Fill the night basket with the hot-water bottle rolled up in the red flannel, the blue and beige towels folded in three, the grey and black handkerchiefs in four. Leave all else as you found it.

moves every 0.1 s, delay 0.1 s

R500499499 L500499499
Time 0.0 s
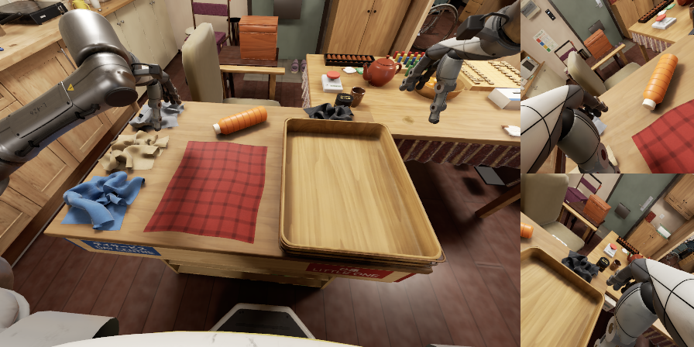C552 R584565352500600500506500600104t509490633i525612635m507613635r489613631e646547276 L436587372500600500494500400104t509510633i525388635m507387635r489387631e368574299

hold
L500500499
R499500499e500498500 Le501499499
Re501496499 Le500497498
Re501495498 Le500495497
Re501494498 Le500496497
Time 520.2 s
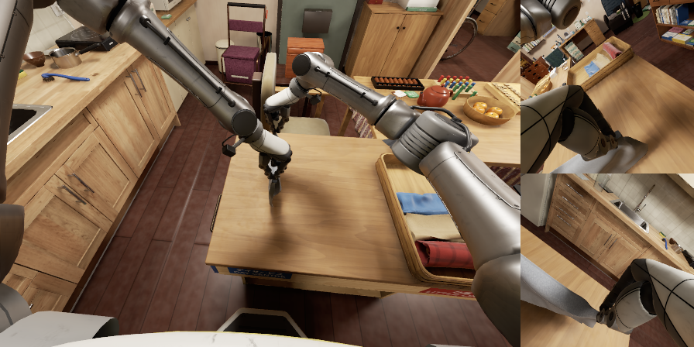C552 R512622397500600500400500505000t517541635i518555635m507548568r489546560e583573324 L509622344500600500400500505000t517459634i519446635m507452568r489453561e433503326

Rt505539480 L499499498500500499500t505462480e487511504
Rt505539480 Lt505462480e484515505
Rt505539480 Lt505462480e482517505
Rt505539480 L500500498t505462480e475524506
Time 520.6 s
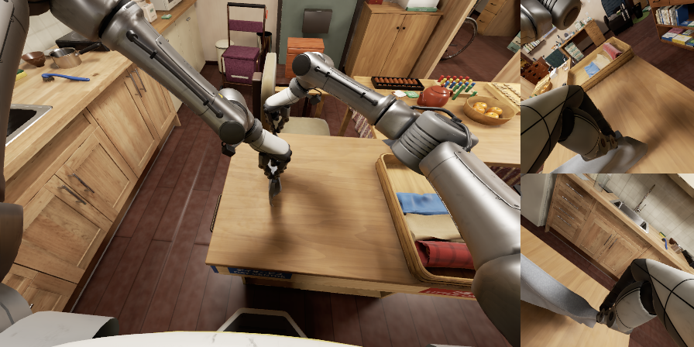C552 R512622397500600500400500505000t517541635i518555635m507548568r489546560e583573324 L509622344500600500400500506000t517459634i519446635m507452568r489453561e428506327

Rt505539480 Lt505462480e466535507
Rt505539480 Lt505462480e461544507
Rt505539480 Lt505462480e464548505
Rt505539480 L500500497t505462480e469549503
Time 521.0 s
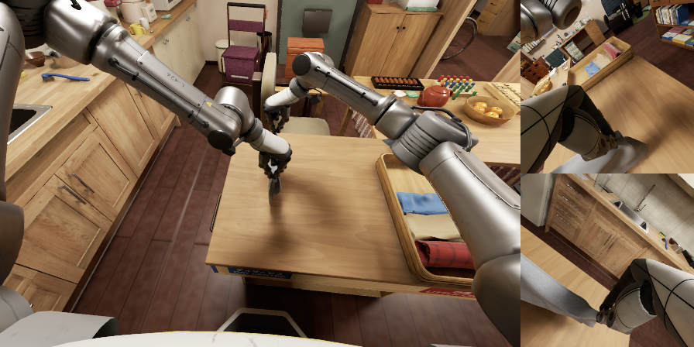C552 R512622397500600500400500505000t517541635i518555635m507548568r489546560e583573324 L509622345500600500400500505000t517459634i519446635m507452568r489453561e413522329

Rt505539480 Lt505462480e473549501
Rt505539480 Lt505462480e479551500
Rt505539480 Lt505462480e482551498
Rt505539480e496500501 Lt505462480e486552496
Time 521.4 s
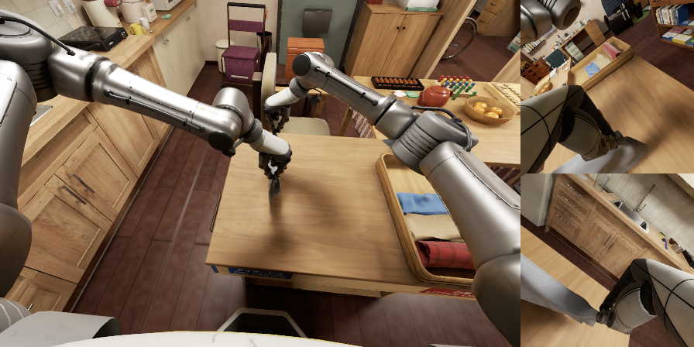C552 R512622397500600500400501505000t517541635i518555635m507548568r489546560e583573324 L509622344500600500400500505000t517459634i519446635m507452568r489453561e403544329

R500500499t505539480 Lt505462480e492546496
R502502498t505539480 L502503498t505462480e497533497
R504505497t505539480 L504506497t505462480e501520499
R505508496t505539480 L505508495t505462480e505512501
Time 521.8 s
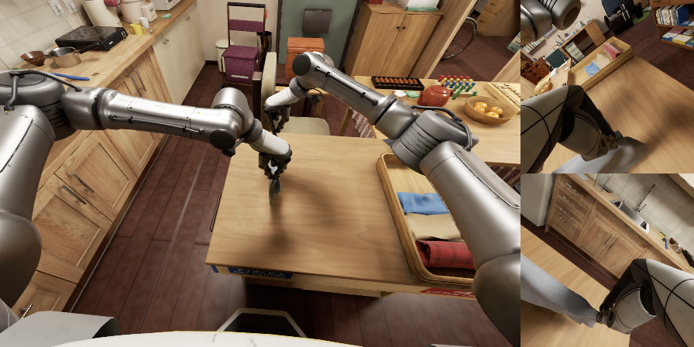C552 R512623396501600500400501505000t517541635i518555635m507548568r489546560e584573324 L509623344501600500400501505000t517459634i519446635m507452568r489453561e400558327

R507510496t505539480 L506510495t505462480
R510510496501501501500t505539480 L509511496t505462480
R512510496t505539480 L512510496t505462480
R515509497500500502500t505539480 L515509497501500502500t505462480
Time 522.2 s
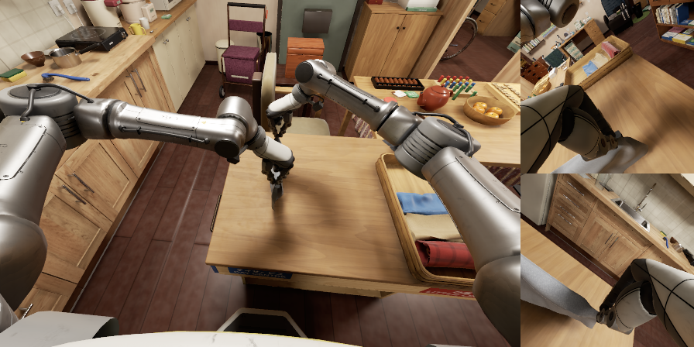C552 R516628395500600501400500506000t517541635i518555635m507548568r489546560e587577322 L512627343500600500400500505000t517459634i519446635m507452568r489453561e404562328

R516507498500500503500t505539480 L516508497501500504500t505462480
R517506497500500504500t505539480 L517506497501500505500t505462480
R517505497500500505500t505539480 L518505498501500505500t505462481
R517505497500500505500t505539480 L518505498501500506500t505462481
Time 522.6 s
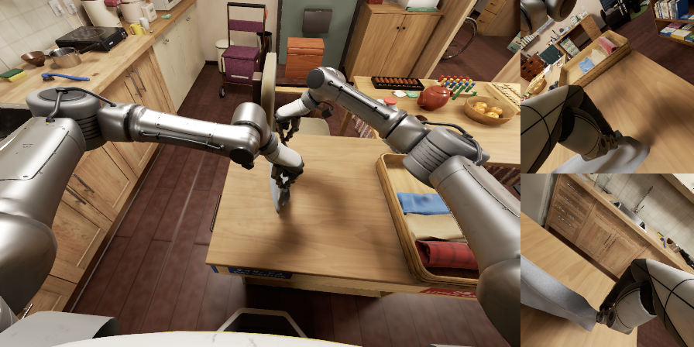C552 R522631395495600501400495506000t517541635i518555635m507548568r489546560e592580319 L519631342494600501400494506000t517459634i519446635m507452568r489453561e413563331

R517506498501500505500t505539480 L517506497500500506500t505463481
R516507498501500505500t505539480 L516506497500500506500t505463481
R516508498500500505500t505539480 L516507498501500506500t505463481
R516509498500500505500t505539480 L516508498501500506500t505463481
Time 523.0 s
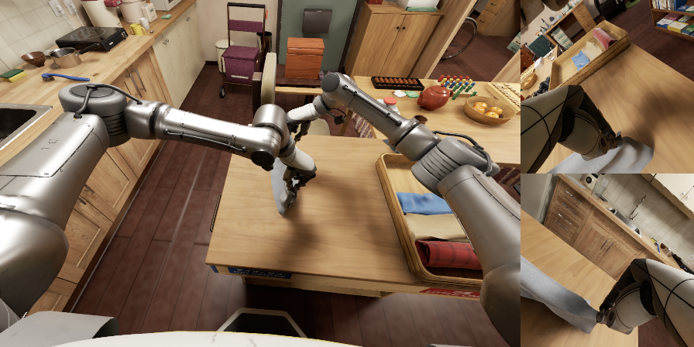C552 R529634395487599501401487506000t517541635i518555635m507548568r489546560e596584316 L526634342485599501401485506000t517458634i519446635m507452568r489453561e425563335

R515509498500500506500t505539480 L515509498501500506500t505463481
R514510497500500506500t505539480 L514510498501500506500t505464481i507536478
R513510497501500506500t505539480 L514510498501500507500t505464481
R514510498501500506500t505539480 L514510498501500507500t504464481
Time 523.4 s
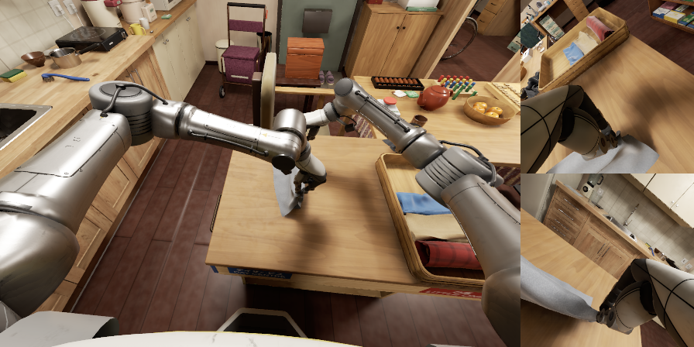C552 R535639394478598501403478506000t517541635i518555635m507548568r489546560e599588313 L532639342476597501403476505000t517457634i519446635m507452568r489453561e437564336

R514510498500500505500t505539480 L514510498501500507500t504464481
R513510497500500505500t505539480 L514510498501500506500t504464481
R513511497501500505500t505539480e498503501 L514510498501500506500t504464481
R513510498501500505500t505539480 L513511498501500506500t504464481
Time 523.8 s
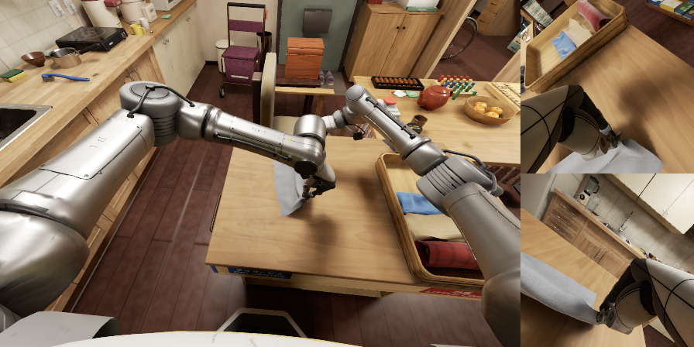C552 R541644394470595502405470505000t517541635i518555635m507548568r489546560e600591311 L538643341466594502406465505000t517457634i519446635m507452568r489453561e449565336

R513510498500500505500t505539480 L513511498501500506500t504464481
R512511497500500505500t505539480 L513511498501500506500t504464481
R513511497500500505500t505539480 L513510498501500506500t504464481
R513510498500500504500t505539480 L512509498501500505500t504464481
